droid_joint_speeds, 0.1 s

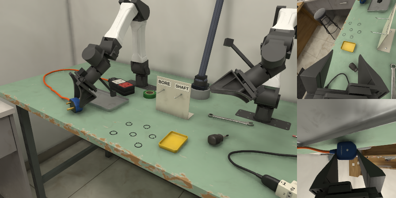R joints 5 4 130 3 115 13, 447 -328 40, 65 -37 -67, 36 92 -15, 57. L joints -3 -28 135 36 51 104, 331 175 188, 51 -60 -62, -85 -24 -46, 75. Camera 1014 400 458, -75 -52 -41, -57 82 2

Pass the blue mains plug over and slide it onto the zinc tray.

[0.00, -0.02, -0.06, 0.16, -0.04, 0.00, 0.30, 0.09, 0.03, -0.03, -0.07, 0.03, -0.03, 0.00]
